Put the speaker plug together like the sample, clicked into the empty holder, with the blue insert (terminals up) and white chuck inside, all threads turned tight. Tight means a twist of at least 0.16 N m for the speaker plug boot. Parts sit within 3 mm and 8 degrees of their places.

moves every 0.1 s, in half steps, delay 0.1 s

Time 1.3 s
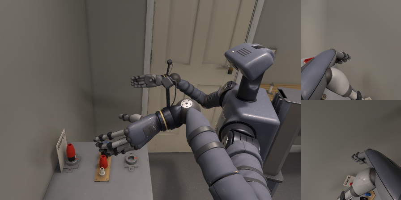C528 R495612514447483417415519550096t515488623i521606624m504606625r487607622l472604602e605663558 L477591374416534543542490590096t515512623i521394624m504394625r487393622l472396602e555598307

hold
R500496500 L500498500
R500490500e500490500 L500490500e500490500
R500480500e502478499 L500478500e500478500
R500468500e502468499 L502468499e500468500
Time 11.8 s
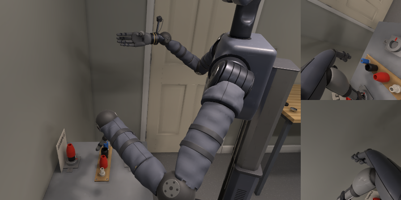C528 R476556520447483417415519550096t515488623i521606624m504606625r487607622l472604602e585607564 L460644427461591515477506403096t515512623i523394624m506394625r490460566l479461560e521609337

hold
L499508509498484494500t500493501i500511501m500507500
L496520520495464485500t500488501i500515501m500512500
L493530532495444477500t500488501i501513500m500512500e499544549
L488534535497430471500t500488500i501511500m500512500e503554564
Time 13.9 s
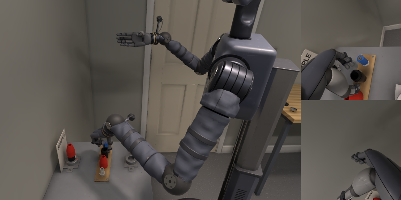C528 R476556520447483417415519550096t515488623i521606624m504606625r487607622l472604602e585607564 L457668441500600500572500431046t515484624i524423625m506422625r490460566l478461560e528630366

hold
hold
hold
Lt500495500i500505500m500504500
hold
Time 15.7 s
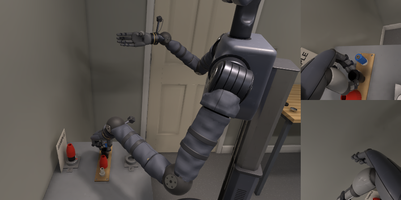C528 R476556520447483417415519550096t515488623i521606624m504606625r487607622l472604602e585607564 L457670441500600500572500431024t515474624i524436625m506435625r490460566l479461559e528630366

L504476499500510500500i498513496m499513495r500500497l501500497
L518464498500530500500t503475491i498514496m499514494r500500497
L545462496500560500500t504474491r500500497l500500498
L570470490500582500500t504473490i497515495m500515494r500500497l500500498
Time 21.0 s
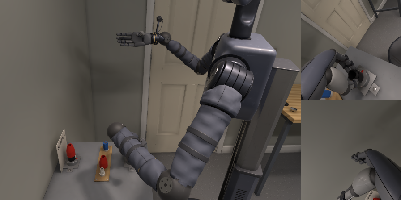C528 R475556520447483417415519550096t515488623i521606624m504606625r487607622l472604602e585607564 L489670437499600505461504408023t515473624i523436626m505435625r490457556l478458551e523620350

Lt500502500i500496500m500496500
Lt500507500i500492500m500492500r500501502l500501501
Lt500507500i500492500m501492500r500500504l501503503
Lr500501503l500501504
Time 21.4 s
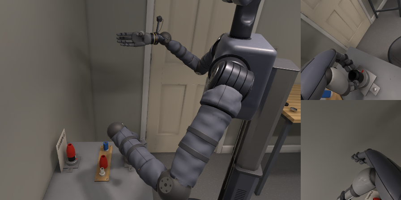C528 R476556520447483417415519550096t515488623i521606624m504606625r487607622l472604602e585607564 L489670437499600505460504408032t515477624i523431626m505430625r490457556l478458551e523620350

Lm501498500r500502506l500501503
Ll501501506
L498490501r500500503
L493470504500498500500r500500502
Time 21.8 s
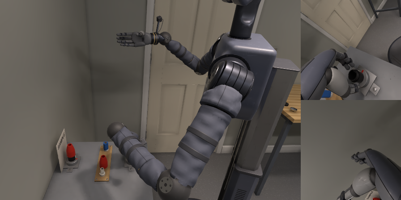C528 R476556520447483417415519550096t515488623i521606624m504606625r487607622l472604602e585607564 L489670437499600505460504408042t515482624i523425626m506424625r490460563l478461556e523620350

L471460515498494501500r500500502
L444466528496490499500
L421480542496486499500
L412492547497486499500r500500501
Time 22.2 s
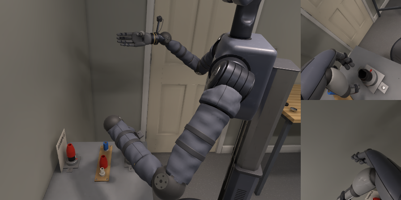C528 R476556520447483417415519550096t515488623i521606624m504606625r487607622l472604602e585607564 L482663440498600504464503407043t515482624i523425626m506424625r490460565l479461559e518619354

L412498547497486499500
L418500545496488499500
L430502539496490499500
L446506528497492499500
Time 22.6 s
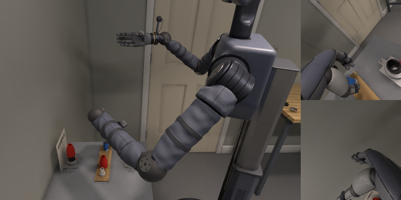C528 R476556520447483417415519550096t515488623i521606624m504606625r487607622l472604602e585607564 L464662450500600501474501404043t515482624i523425626m506424625r490460566l479461559e507618369

L467506517500494500500
L487502506
L498500501
hold
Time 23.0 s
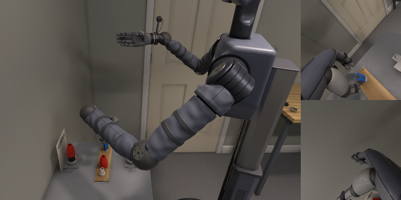C528 R475556520447483417415519550096t515488623i521606624m504606625r487607622l472604602e585607564 L456663454501600500478500403043t515482624i523425626m506424625r490460566l479461559e503616376

hold
L501520502
L501538502
L501544502
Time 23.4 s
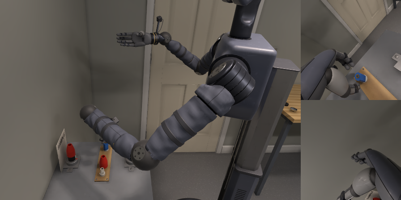C528 R476556520447483417415519550096t515488623i521606624m504606625r487607622l472604602e585607564 L456664454500600500478500403043t515482624i523425626m506424625r490460566l479461559e503616376

L500536500
L500520500
L500506500
hold
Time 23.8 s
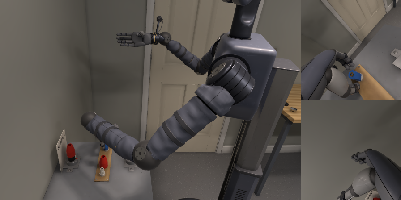C528 R476556520447483417415519550096t515488623i521606624m504606625r487607622l472604602e585607564 L456672454500600500478500403043t515482624i523425626m506424625r490460566l479461559e505618378

hold
Lt500495500i501505500m500505500
hold
Li500505500m500505500
Lt500497500i500506500m500505500
Lt500497500i500506500m500505500
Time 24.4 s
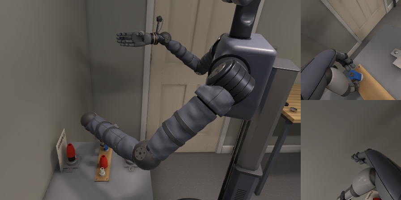C528 R476556520447483417415519550096t515488623i521606624m504606625r487607622l472604602e585607564 L456672454500600500478500403034t515478624i524430626m506429625r490460566l479461559e505618378

Lt500497500i500506500m500505500
Lt500497500i500506500m500505500
Lt500497500i500506500m500505500
Lt500496500i500506500m500505500
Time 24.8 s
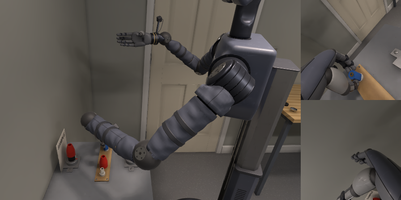C528 R476556520447483417415519550096t515488623i521606624m504606625r487607622l472604602e585607564 L456672454500600500478500403024t515475624i524437626m506436625r490460566l479461559e505618378

Lt500496500i500506499m500505500
Lt499500500i500502499m501500500
Lt500495499i499503499m500501499r500500499
Lt501490498i499504499m500503498r500500497l500500498
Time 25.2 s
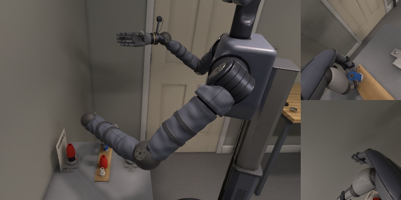C528 R476556520447483417415519550096t515488623i521606624m504606625r487607622l472604602e585607564 L456672454500600500478500403018t515474625i524442626m506440626r490460566l479461559e505618378

Lt502488497i498506498m500505498
L502492499500498500500m500505498r500500497l501500497
L502478499500494500500t501488497i498508498m500507498r500500497
L507458496500482500500i499508498r500500497l501499497
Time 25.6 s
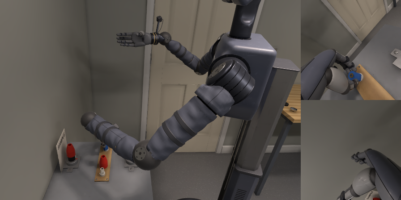C528 R476556520447483417415519550096t515488623i521606624m504606625r487607622l472604602e585607564 L456672454500600500478500402017t515472624i524442626m506439625r490460563l479461558e505618378

L517438488500466500500r500500497
L537436478500454500500
L561448468500446500500r500499497l500500498
L577468459500444500500
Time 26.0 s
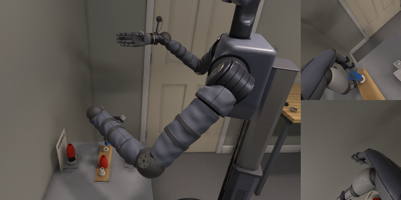C528 R475556520447483417415519550096t515488623i521606624m504606625r487607622l472604602e585607564 L460660452500600500500500400016t515472624i524442626m507440626r490460560l480460554e509619368

L585486456500442500500e585526431
L585496456502444499500r499499498l500499499e592528446
L582502460501446497500e594524458
L567506466499454498500
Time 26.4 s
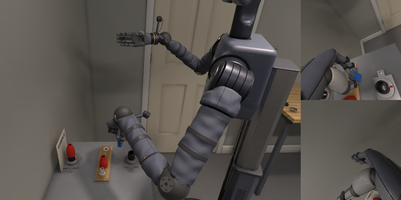C528 R476556520447483417415519550096t515488623i521606624m504606625r487607622l472604602e585607564 L477656443499600500541501409016t515472624i524442626m507440626r490459557l479460552e526624354

L549510476500466500500r500499499l500499499
L529510485500478500500
L511506494
hold
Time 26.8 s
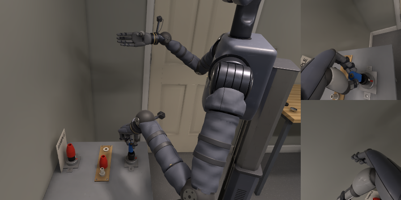C528 R476556520447483417415519550096t515488623i521606624m504606625r487607622l472604602e585607564 L488658437500600501563501423016t515472624i524442626m507440626r490458556l478459551e541627349

hold
hold
L501502504496498499500
L500504506494494500500
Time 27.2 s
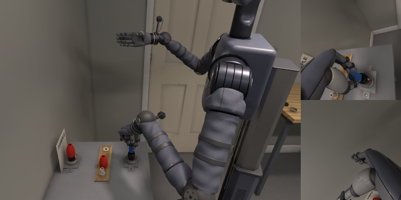C528 R476556520447483417415519550096t515488623i521606624m504606625r487607622l472604602e585607564 L488658437500600501564501423016t515472624i524442626m507440626r490457556l478458551e541627349

L500508506496496499500
L499510503
L500512500
L499514498
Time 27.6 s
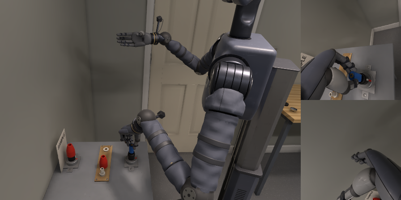C528 R476556520447483417415519550096t515488623i521606624m504606625r487607622l472604602e585607564 L488660438500600497566498425016t515472624i524442626m507440626r490457556l478458551e541629352

L499516498
L500516500
L500518500
L500518500
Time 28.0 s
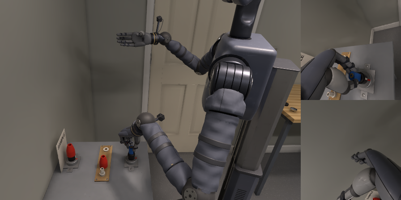C528 R476556520447483417415519550096t515488623i521606624m504606625r487607622l472604602e585607564 L488663438500600498566498425016t515472624i524442626m507440626r490457556l478458551e542629352

L502518499
L502514499
L500510500
hold
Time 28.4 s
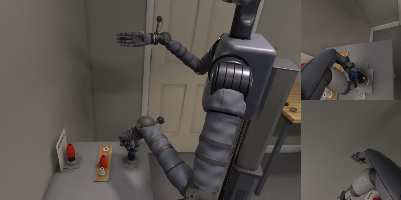C528 R476556520447483417415519550096t515488623i521606624m504606625r487607622l472604602e585607564 L488666438500600498566498425016t515472624i524442626m507440626r490457556l478458551e543629352

hold
hold
Lt501494499i499503499m500503499
Lt500499500i500499500m500500501
Lt500501500i500498500m500498500
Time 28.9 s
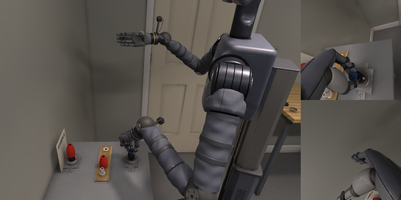C528 R476556520447483417415519550096t515488623i521606624m504606625r487607622l472604602e585607564 L488667438500600498566498425017t516473624i524443626m507441625r490457556l478458551e543629352

Lt500502500i500497500m500497500
Lt500503500i500496500m500495500
Lt500506499i500490499m500490500r500501502l500501501
L500500500t500504500i500490500m500489501r500503503l501503503
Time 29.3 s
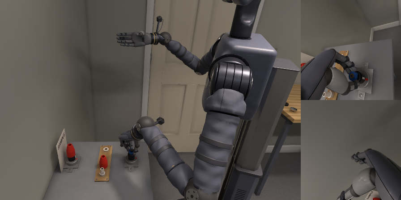C528 R476556520447483417415519550096t515488623i521606624m504606625r487607622l472604602e585607564 L488667438500600498566498425022t516476625i524439626m506439625r490457556l478458551e543629352

Lt499500500i500493500m500493500r500502506l501502505
Lt500497500m500499500r500501504
Li499500500r500500503l500500502
Lt500498500r500500502l500500502
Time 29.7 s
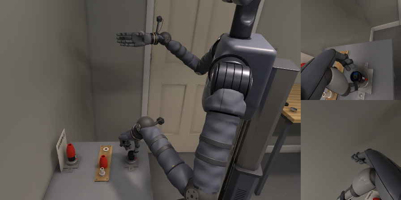C528 R476556520447483417415519550096t515488623i521606624m504606625r487607622l472604602e585607564 L488667438500600498566498425034t515478624i524430626m506429625r490460561l479461556e543629352

Lr500500502
Lr500500502l500500502
Lr500500502l500500502
Lr500500502
L497492497500494500500r500500502
L488476489500484500500
L469470476500468500500
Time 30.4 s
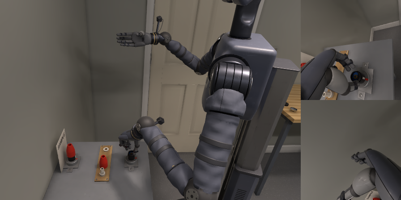C528 R476556520447483417415519550096t515488623i521606624m504606625r487607622l472604602e585607564 L488666438500600498567498426031t515476624i523430626m506430625r490460566l478461559e543629352

L445478459500448500500
L430490444503432501500
L424496438503426501500
L424500438501426502500
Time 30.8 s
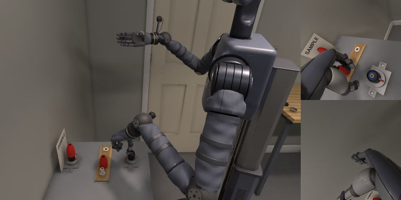C528 R476556520447483417415519550096t515488623i521606624m504606625r487607622l472604602e585607564 L480662431501600498585498447031t515476624i523430626m506430625r490460566l478461559e545631356

L425502442501428502500
L436504449499438503500
L450506461498452501500
L469506476498470501500
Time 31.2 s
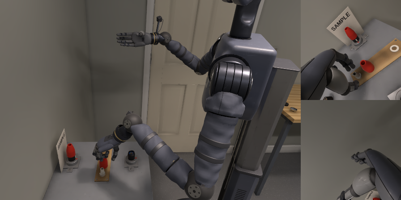C528 R476556520447483417415519550096t515488623i521606624m504606625r487607622l472604602e585607564 L463662417501600500600499502031t515476624i523430626m506430625r490460566l478461559e545635365

L487504492501486502500
hold
hold
L502500499
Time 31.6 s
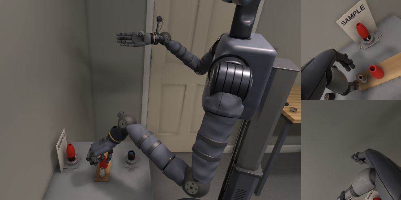C528 R476556520447483417415519550096t515488623i521606624m504606625r487607622l472604602e585607564 L459663414500600501599500517031t515476624i523430626m506430625r490460566l478461559e544636369

L500508500
L500522500
L500538500
L500548500
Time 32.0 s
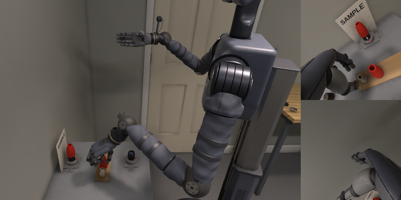C528 R476556520447483417415519550096t515488623i521606624m504606625r487607622l472604602e585607564 L459665414500600500599500516031t515476624i523430626m506430625r490460566l478461559e545636369

L502546499
L503536501
L501522502
L500510500
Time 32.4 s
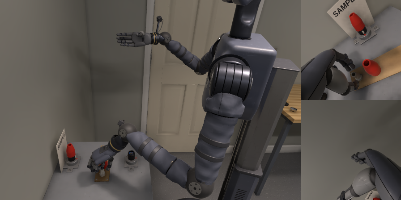C528 R476556520447483417415519550096t515488623i521606624m504606625r487607622l472604602e585607564 L459673414500600500599500516031t515476624i523430626m506430625r490460566l478461559e547637369

hold
hold
Lt500496500i500505500m500504500
Lt500495500i500506500m500505500
Lt500495500i500506500m500505500
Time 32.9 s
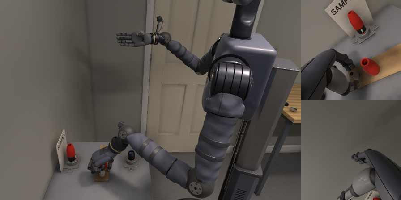C528 R476556520447483417415519550096t515488623i521606624m504606625r487607622l472604602e585607564 L459675414500600500599500516031t515476624i523430626m506430625r490460566l478461559e548637369

Lt500496500i500506500m500505500
Lt500496500i500506500m500505500
Lt500496500i500507499m500505500
Lt500496500i500507499m500505500
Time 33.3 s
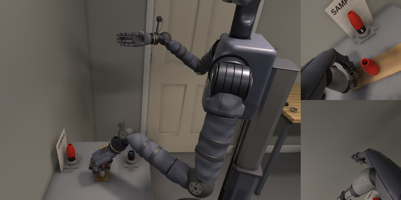C528 R476556520447483417415519550096t515488623i521606624m504606625r487607622l472604602e585607564 L459675414500600500599500516016t515470624i523439626m506438625r490460566l478461559e548637369

Lt500495500i500506500m500505500
Lt499500500i500500499m500505500
Lt500501499i500499499m500505500
Lm500505500
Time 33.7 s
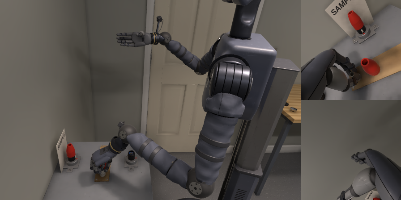C528 R476556520447483417415519550096t515488623i521606624m504606625r487607622l472604602e585607564 L459675414500600500599500516009t515468625i524443626m506444625r490460566l478461559e548637369

Lt501494499i499503500m500501499
L500498500t501492499m500500499r500499498l501500499
L500486500500508500500i499504499r500500497l501500498e489496487
L500470500500520500500r500500497l501500497e484490469
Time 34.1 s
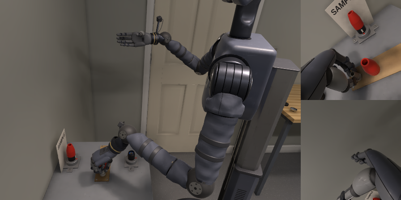C528 R476556520447483417415519550096t515488623i521606624m504606625r487607622l472604602e585607564 L459675414500600500599500516008t515467624i524442626m507447625r490460566l479461559e548637369

L503456503500546500500i499505498r500500497e477476440
L511448509500574500500l500499498
L524448516500592500500
L535452525500600500500r500499498
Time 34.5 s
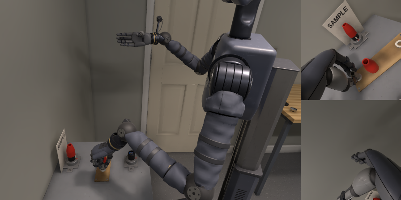C528 R476556520447483417415519550096t515488623i521606624m504606625r487607622l472604602e585607564 L460667415500600500599500484007t515466624i524442626m507446625r490460562l479461556e543632357

L544464534502602499500i499505498m500501499l500500499
L550478539501602497500t501494498
L552488540501602497500r499499499
L552494540501602497500l500499499e448466493
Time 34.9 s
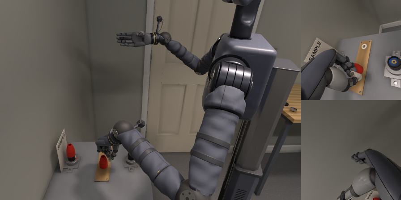C528 R476556520447483417415519550096t515488623i521606624m504606625r487607622l472604602e585607564 L469660422500600499563500422007t515466624i524442625m507447624r490459560l479460555e533619341

L552498540502602499500e450484516
L552500540502600499500e448496535
L552502540501598497500
L550504539501592497500
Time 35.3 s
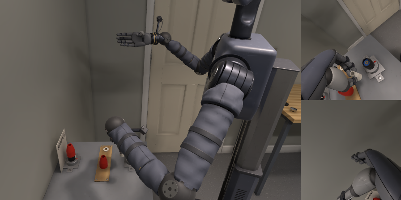C528 R476556520447483417415519550096t515488623i521606624m504606625r487607622l472604602e585607564 L480659430499600499494499400007t515466624i524442625m507447624r490458560l478459554e522614343

L537508530501574497500
L525510519499552498500
L513508508500528500500
hold
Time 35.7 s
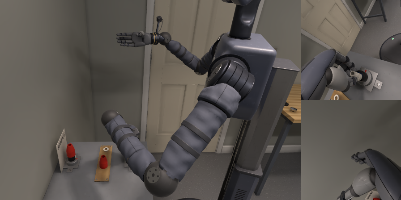C528 R476556520447483417415519550096t515488623i521606624m504606625r487607622l472604602e585607564 L488660437500600500443500418007t515466624i524442625m507447624r490458560l478459554e513615353

hold
hold
L497500505498494494500
L494502508497490490500
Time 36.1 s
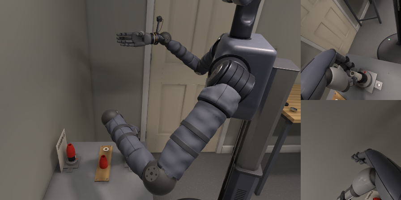C528 R476556520447483417415519550096t515488623i521606624m504606625r487607622l472604602e585607564 L488661437500600500439500421007t515466624i524442625m507447624r490458560l478459554e513615354

L495506506498492492500
L499508503
L500510500
L500510500
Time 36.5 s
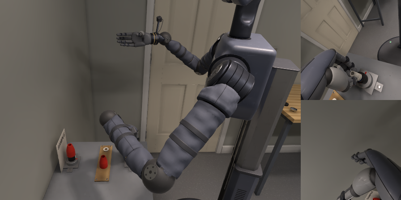C528 R476556520447483417415519550096t515488623i521606624m504606625r487607622l472604602e585607564 L488662438505600498443502418007t515466624i524442625m507447624r490458560l478459554e512616356

L502508499
L500506500
L500504500
L500502500
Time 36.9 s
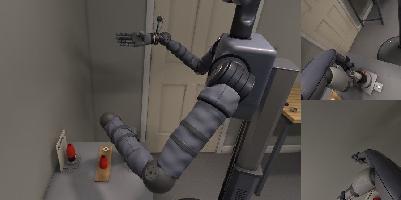C528 R476556520447483417415519550096t515488623i521606624m504606625r487607622l472604602e585607564 L488664438505600498443502418007t515466624i524442625m507447624r490458560l478459554e513616356

Li499506499m500500501r500500499
hold
Lt501496499i499504499
Lt500499500i500501499m500500499r500500501
Lt500501500i500499499m500499499
Lt500502500i500498500m500498500
